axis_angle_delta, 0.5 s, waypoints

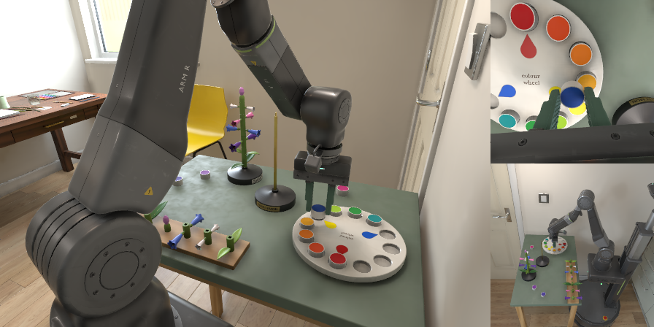R 477 -146 874, 0 1 -100, -17 98 1, 31. Base. Camera -90 -311 1258, 77 48 -43, 51 -86 -3

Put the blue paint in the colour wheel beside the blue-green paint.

position: 3.8 -11.2 -0.5; rotation: -0.99 -0.12 0.00 0.5; gripper: 2.8
base: -0.1 0.0 0.0
